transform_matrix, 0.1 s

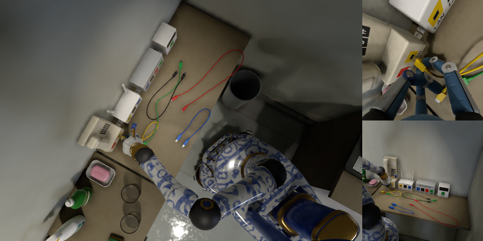R 544 363 44, 52 16 -84, -77 -33 -54, 20, tips 0 28 103, 13 1 146, -13 0 146. Base. Camera 332 203 1360, 9 -7 -99, -64 -77 -1
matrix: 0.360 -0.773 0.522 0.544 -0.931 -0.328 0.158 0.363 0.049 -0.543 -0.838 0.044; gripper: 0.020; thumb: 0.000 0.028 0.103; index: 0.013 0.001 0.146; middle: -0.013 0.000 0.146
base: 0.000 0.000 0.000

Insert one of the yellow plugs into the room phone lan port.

matrix: 0.360 -0.773 0.523 0.549 -0.931 -0.328 0.158 0.365 0.049 -0.544 -0.838 0.043; gripper: 0.006; index: -0.006 -0.001 0.137; middle: 0.006 -0.001 0.137
